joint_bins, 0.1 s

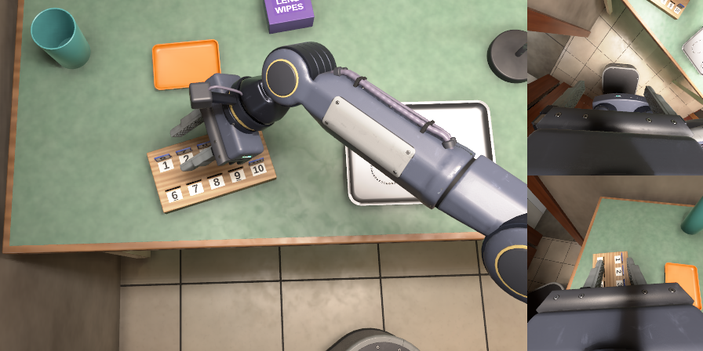R joints 2 63 12 43 14 60 -77, 717 -59 101, 24 67 -70, 94 -34 0, 42. L joints -31 21 1 64 -18 104 29, 434 103 352, 0 0 -100, 0 -100 0, 110. Torso joints 431. Camera 504 -31 843, 15 -12 -98, -61 -79 0

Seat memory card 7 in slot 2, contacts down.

127 119 128 138 128 125 130 172 128 128 128 128 128 128 128 255 128
